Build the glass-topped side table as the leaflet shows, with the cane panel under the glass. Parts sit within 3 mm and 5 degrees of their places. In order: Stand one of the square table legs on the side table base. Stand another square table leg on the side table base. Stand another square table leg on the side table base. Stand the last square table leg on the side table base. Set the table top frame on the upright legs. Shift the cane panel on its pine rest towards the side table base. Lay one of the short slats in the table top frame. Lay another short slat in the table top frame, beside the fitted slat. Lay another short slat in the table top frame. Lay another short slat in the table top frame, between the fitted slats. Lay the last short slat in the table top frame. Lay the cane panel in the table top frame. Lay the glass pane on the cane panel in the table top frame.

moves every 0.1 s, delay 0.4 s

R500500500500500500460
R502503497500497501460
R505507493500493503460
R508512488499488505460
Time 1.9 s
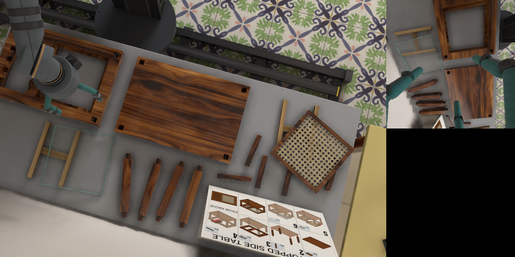C581 R413766318499600499468501595128e410666372

R509515483499484507460
R510517482499479509460
R512518479498474511460
R512519478498471513460
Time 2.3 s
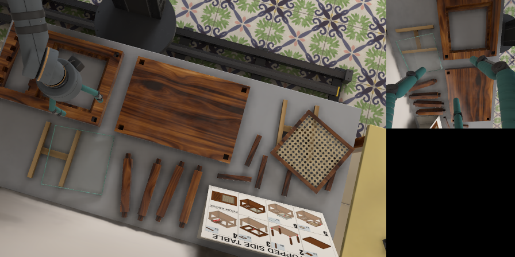C581 R414768316496600498461500592113e412667370

R513520477498470514500
R512519477497469514500
R511518478497468513500
R511517479498468513500
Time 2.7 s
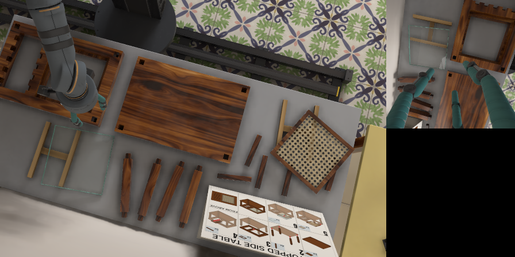C581 R419776308484598493433494574077e420672363

R510517479498468514500
R510517479497468514500
R510517479497468513500
R510517479498468513500
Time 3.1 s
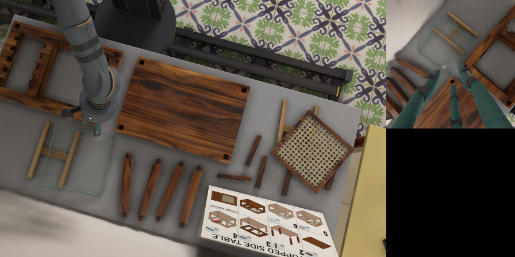C581 R424783299472594481411481541051e430679358

R510517479498468514500
R511517479497468514500
R511518478497468513500
R510518477498469513500
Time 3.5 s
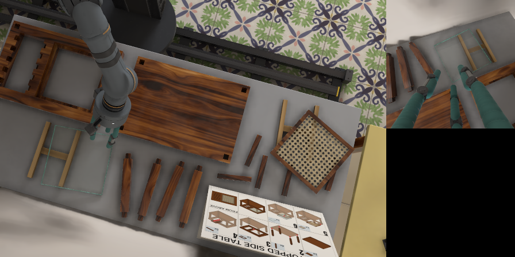C581 R429792289467586461409460491050e437685356

R510519477498469513500
R511520476498469513500
R509520476498470512500
R508519477498473510500
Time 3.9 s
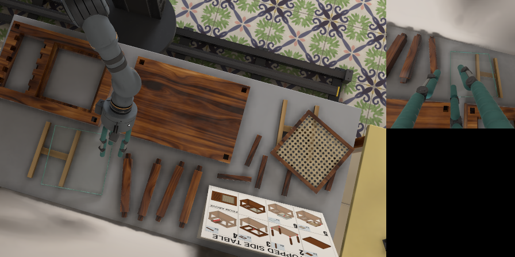C581 R434800280473578444433443453050e438694353

R505518479498477509500
R504516482498482507500
R502513485499486505500
R500508490499492503500
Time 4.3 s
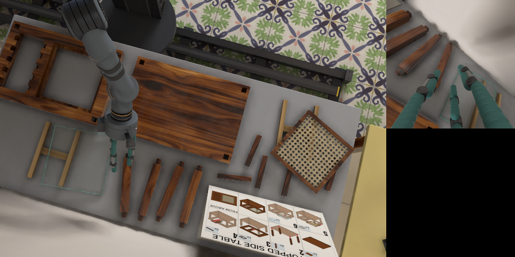C581 R439809270487573433472432432050e435705350

R497502495499497501500
R499500499
hold
R500500500
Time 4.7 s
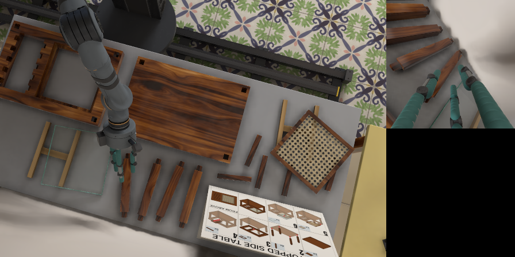C581 R441816263497571430497430429050e430715348

R500506494
R501516486
R501522481501500500500
R501522481
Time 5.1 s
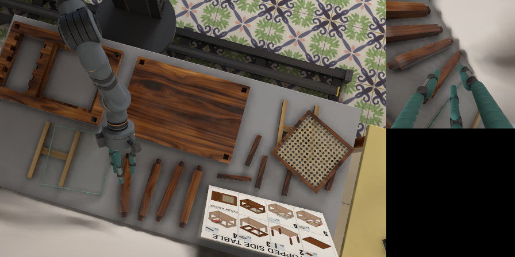C581 R441816262498571429498429429050e429717347

R500519483
R499517484
R499513486
R499509490
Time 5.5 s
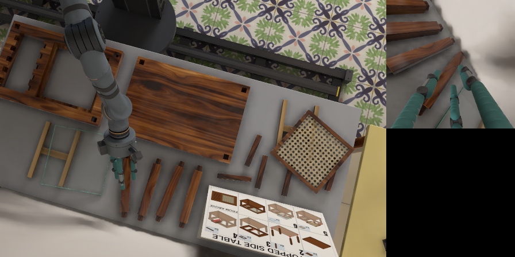C581 R441823256498571430498430429050e430724344

R500505494
hold
hold
R499500500500501500460
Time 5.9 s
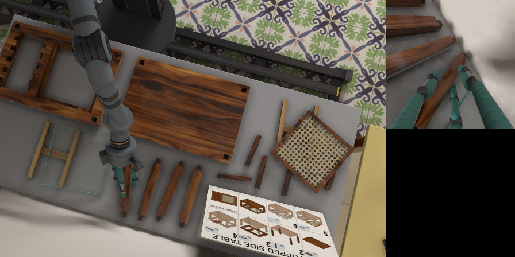C581 R441830250498571430498430429050e432734342

R499500500500500500460
R500500500500500500460
R500500500500500500460
R500500500500500500462
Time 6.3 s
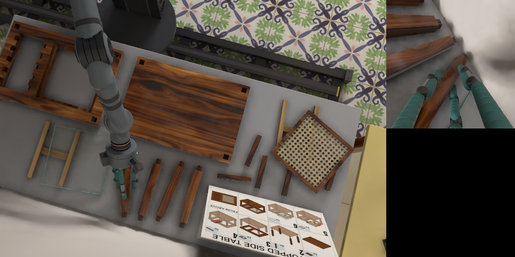C581 R441831249498571430498430429050e432737341

hold
hold
hold
hold
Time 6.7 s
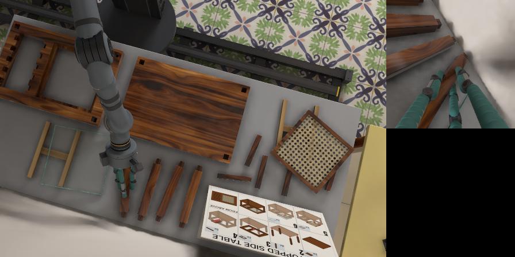C581 R441831249498571430497430429036e432737341

hold
hold
hold
hold
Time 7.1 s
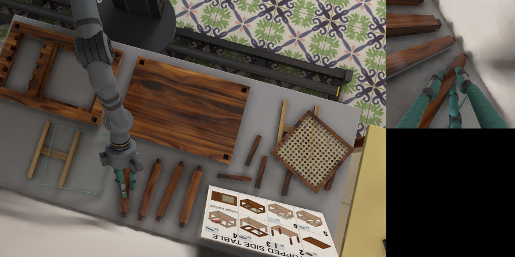C581 R441831249498571430497430429035e432737341

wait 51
R500498500
R500488500
R501477500
R501470501500501499500
R504468503501501498500
R513464508503503493500
R525461513505506488500
R538466521507509484500
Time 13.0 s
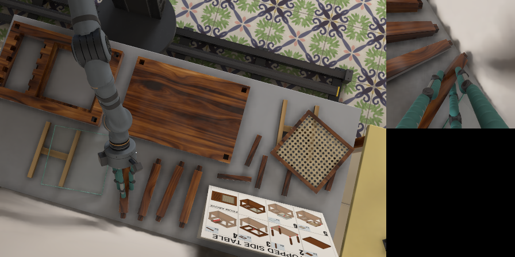C581 R441825249498571430497430429035e432732341

R547474527508511481500
R552481531509513479500
R551486533510513478500
R545490531510511481500e526479512
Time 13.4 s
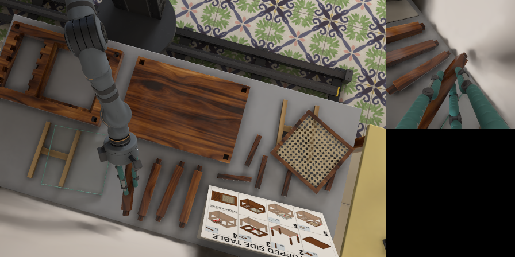C581 R446811252502574432487433427035e434715342

R538493527509509484500e523484511
R538494527508510485500e521487512
R540493531510512484500e521487514
R545491536512513481500
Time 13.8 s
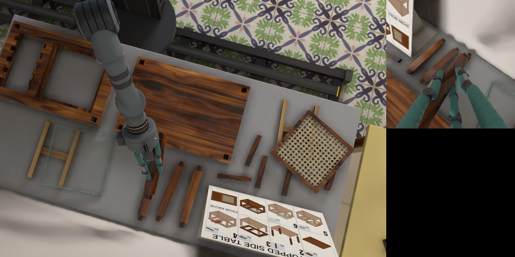C581 R470801266515580442452455425035e443700347

R548491541514514481500
R548491542514514481500
R547491543515514481500
R546490543516514481500
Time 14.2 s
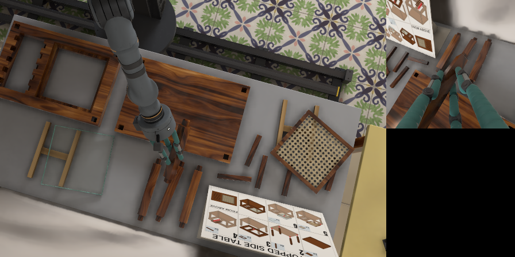C581 R487797278526583451432480430035e453694352

R545490544516515481500
R543490545517515482500
R542490546518515483500
R541491547519515483500
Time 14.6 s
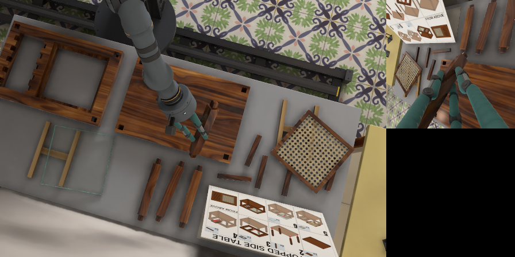C581 R507793296540583461417515446035e460688359

R540495548519515483500
R537500547519516483500
R532509542518514485500
R525518535516511488500
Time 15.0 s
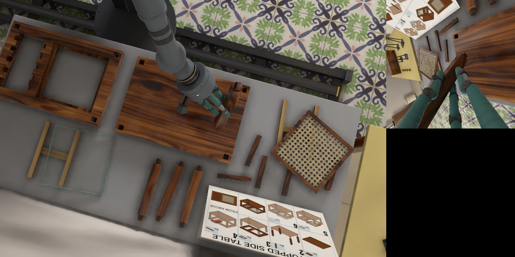C581 R526789316553580472416547475035e467683366

R516525523511508492500
R509527513506505496500
R503517506503502498500
R501506502
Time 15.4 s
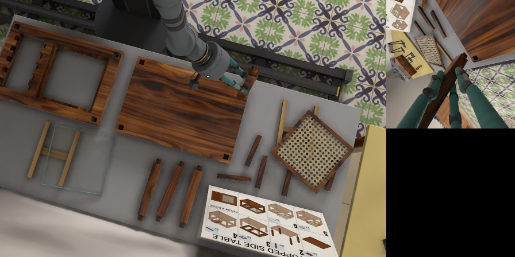C581 R541790336565573479427568509035e476683372

R499500500
hold
hold
hold
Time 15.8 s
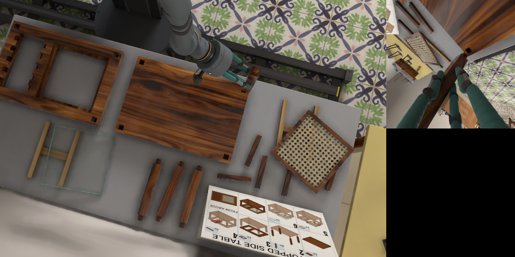C581 R545799341568571481432571520035e482691370

R499505501
R498510502
R499511502
R499510501500500501500
R499508501
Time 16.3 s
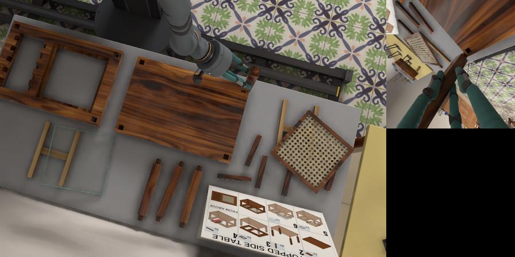C581 R545799341568571481432571520035e482691370

R499507501
R500509500
R500510500
R500510500
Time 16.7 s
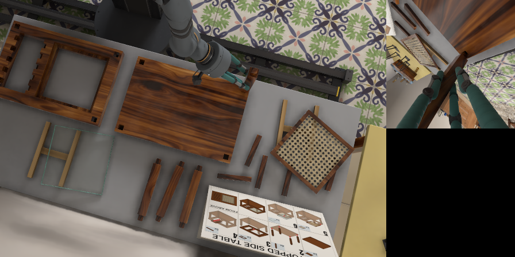C581 R544804341568571481432570520035e483695369

R500509500
R500506500
hold
hold
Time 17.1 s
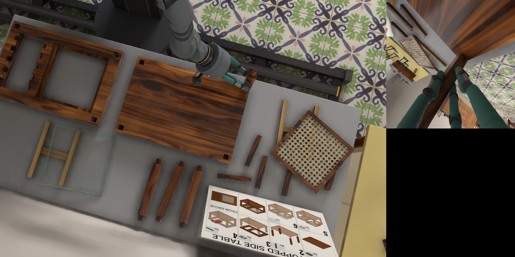C581 R544808342568571481432570520035e484698368

hold
hold
hold
hold
hold
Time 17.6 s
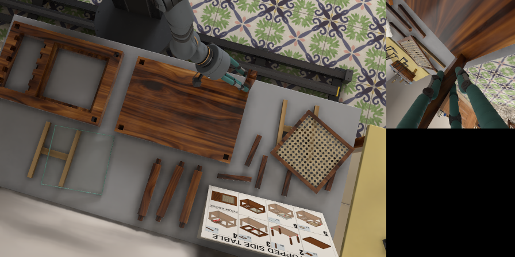C581 R544810341568571481432571520035e484700367

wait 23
R499502500500500500521
hold
hold
hold
hold
hold
R499499500
R494493502
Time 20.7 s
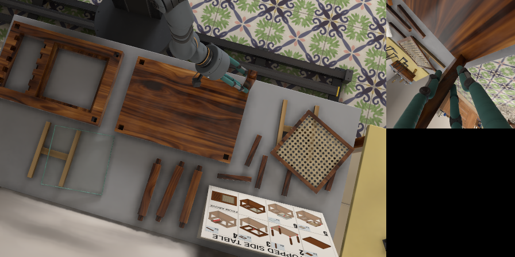C581 R544810341568571481432571520048e484701366

R487486504
R482481505
R482480505
R485477504
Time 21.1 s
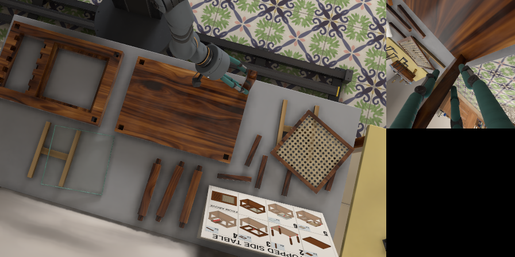C581 R544810342568571481432571520056e484701367

R489471504
R491460503
R492450502500500500494
R492445502e476458532
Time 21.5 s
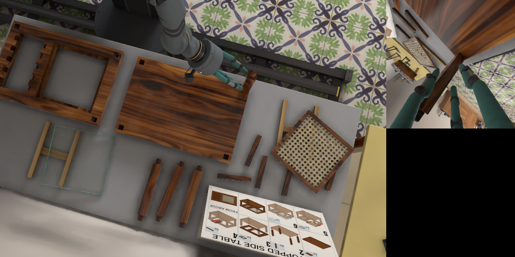C581 R538804343568571481432571520056e479692367

R492443502e474461535
R493444502
R493445500
R493451499
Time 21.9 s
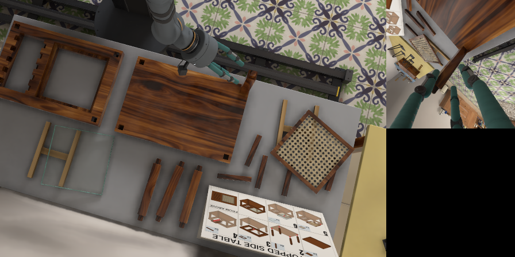C581 R533789344568571481432571520056e471677374

R495460500
R498476500
hold
R502499499
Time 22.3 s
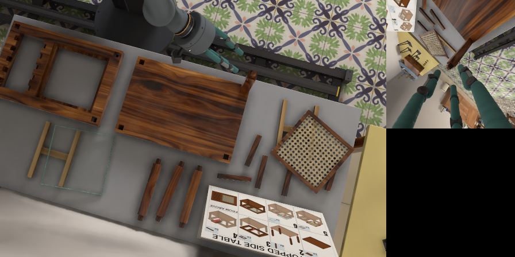C581 R529761346568571481432570520050e459662390

hold
hold
hold
B500505500
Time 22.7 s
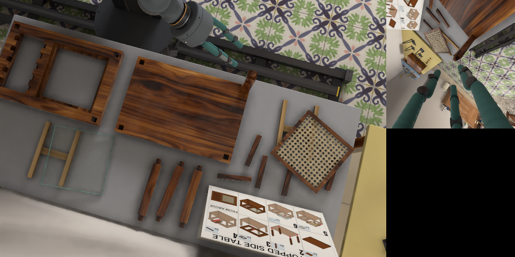C581 R527750346568571481432570520050e452658395

B500515500
B500528500
B500539500
B500548500
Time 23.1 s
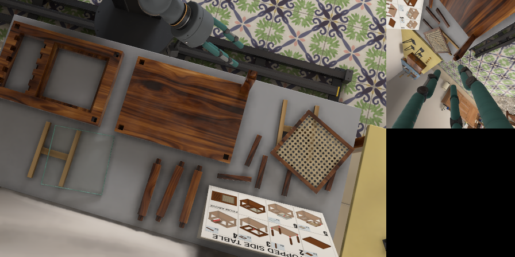C581 R528750346568571481432570520050e452658395

B500555500
B500560500
B500564499
B500565499
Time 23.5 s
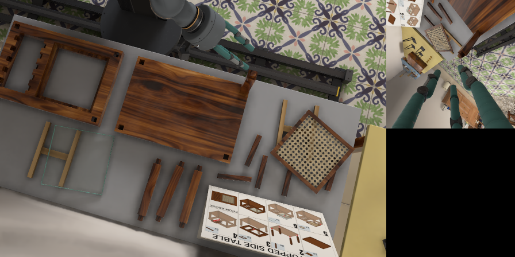C581 R538750343568571481432571520050e462658392

B500563500
B500560500
B500554500
B500546500
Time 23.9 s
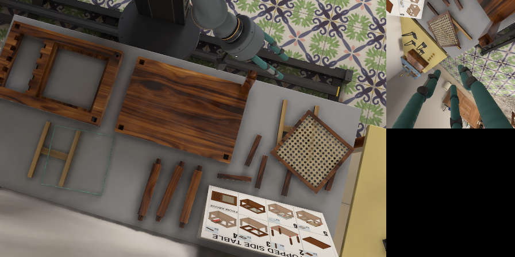C581 R563750336568571481432570520050e487658385

B500537500
B500527500
B500515500
hold
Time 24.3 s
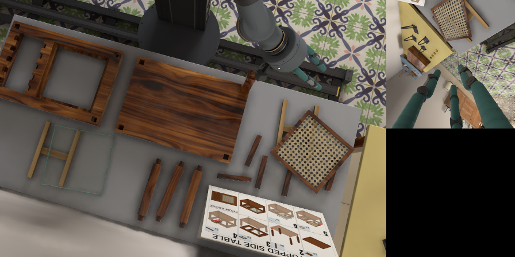C581 R589750328568571481432570520050e513658378

hold
hold
R500500500
hold
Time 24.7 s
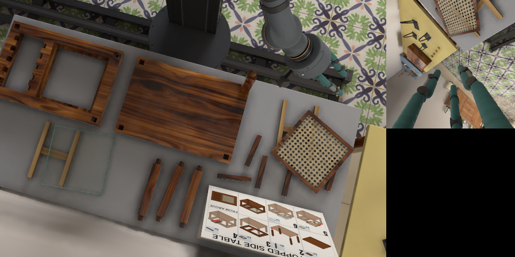C581 R601751325568571481432570520050e525658375

hold
hold
R488504491499501501500
R476509481499503502500
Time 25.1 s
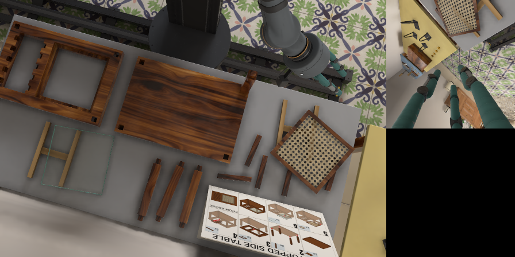C581 R600750325568571481432570520050e525658375

R464514471498505504500
R456517466497505505500
R452519465497506506500
R451519465497508507500
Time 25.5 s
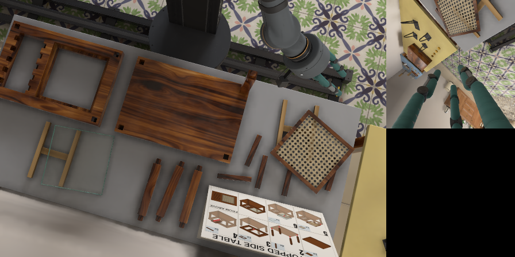C581 R599751324567571480431570520050e524658374

R450520465496509508500
R450520467496509508500
R449521468496509508500
R448521468496510508500
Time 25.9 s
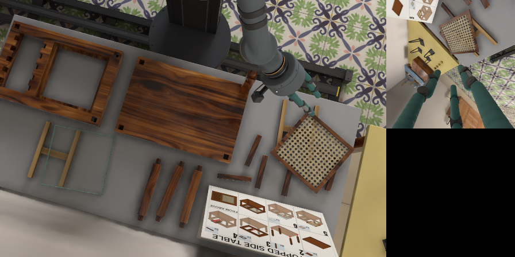C581 R581758310561575473429566523050e518660367

R448522470495510509500
R448522472495510509500
R448522473496510509500
R447522473495511509500
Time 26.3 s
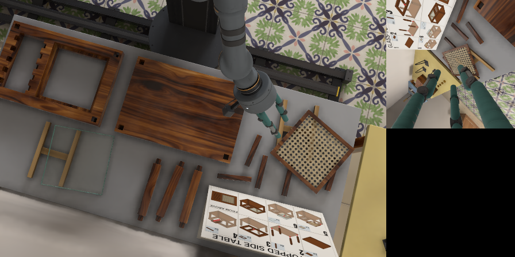C581 R559767295548579461425560529050e513662359

R446523474495511510500
R446523477495510510500
R446524478495510509500
R445524479495510509500e494532494
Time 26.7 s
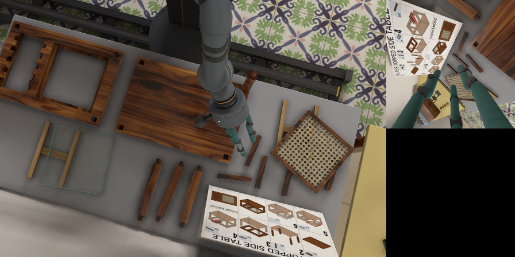C581 R539775283534581451423553535050e509668351

R446525480495510509500
R446526482495510508500
R446528484496509508500
R446529486496509508500
